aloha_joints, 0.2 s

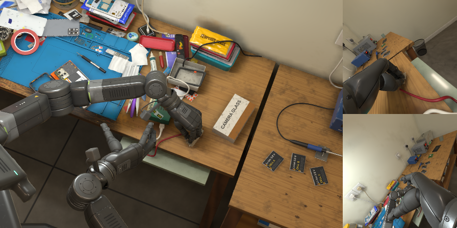R joints 118 27 -77 127 -134 75 -19, 455 85 373, 31 89 -33, 93 -36 -8, 96, tips 15 -12 123, 21 106 124, 4 106 125, -13 107 122, -28 104 102. L joints 69 26 -45 59 86 -60 -39, 678 138 15, 5 -24 -97, -60 77 -23, 0, tips 14 -45 123, 21 -55 126, 4 -50 124, -12 -46 122, -28 -49 109. Torso joints 173. Camera 253 -502 1685, 22 40 -89, 92 -40 5
[1.205, 0.462, -0.792, 1.034, 1.494, -1.047, -0.679, 0.00, 0.014, -0.045, 0.123, 0.021, -0.055, 0.126, 0.004, -0.050, 0.124, -0.012, -0.046, 0.122, -0.028, -0.049, 0.109, 2.065, 0.463, -1.349, 2.223, -2.341, 1.315, -0.340, 1.00, 0.015, -0.012, 0.123, 0.021, 0.106, 0.124, 0.004, 0.106, 0.125, -0.013, 0.107, 0.122, -0.028, 0.104, 0.102, 0.173]

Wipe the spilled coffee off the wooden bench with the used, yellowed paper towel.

[1.183, 0.486, -0.791, 1.083, 1.489, -1.044, -0.657, 0.00, 0.017, -0.059, 0.117, 0.020, -0.042, 0.122, 0.005, -0.047, 0.123, -0.012, -0.047, 0.122, -0.028, -0.049, 0.109, 2.066, 0.463, -1.349, 2.223, -2.341, 1.315, -0.340, 1.00, 0.015, -0.012, 0.123, 0.021, 0.106, 0.124, 0.004, 0.106, 0.125, -0.013, 0.107, 0.122, -0.028, 0.104, 0.102, 0.173]
